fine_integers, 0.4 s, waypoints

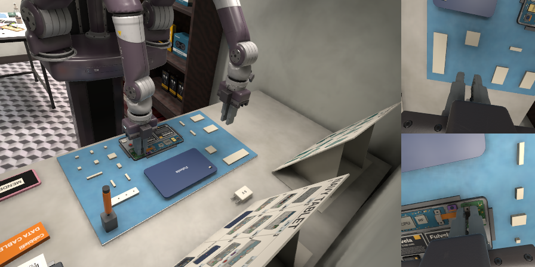R 399 -65 32, 0 0 -100, -1 -100 0, 8. L 514 201 135, 0 0 -100, -100 1 0, 14. Base. Camera 932 -361 578, -55 58 -60, 64 75 14
39871,-6492,3203,31400,-173,-39,838,51415,20061,13476,-22079,22312,15,1417,0,0,0

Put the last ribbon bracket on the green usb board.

39963,-6584,2930,31381,-311,-50,556,51431,20065,13462,-22082,22313,17,1417,-4,-4,1
